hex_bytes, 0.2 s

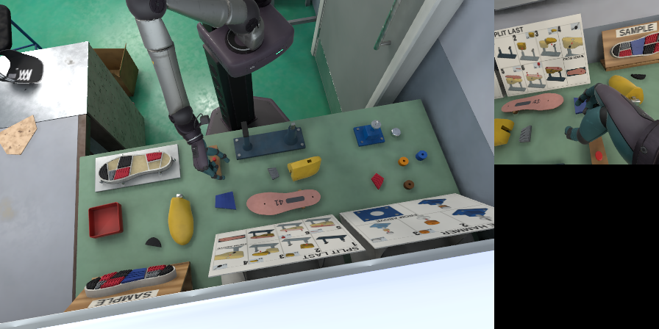R -141 1044 379, 69 71 -15, -21 0 -98, 31, tips 15 15 124, 15 78 125, 6 44 74, -10 40 66, -22 40 59. Base. Camera 1999, -5 93 35, 100 6 0

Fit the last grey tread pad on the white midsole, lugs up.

95F782A5398B702657ACD800800800800800800800800800800800800800800800800800800
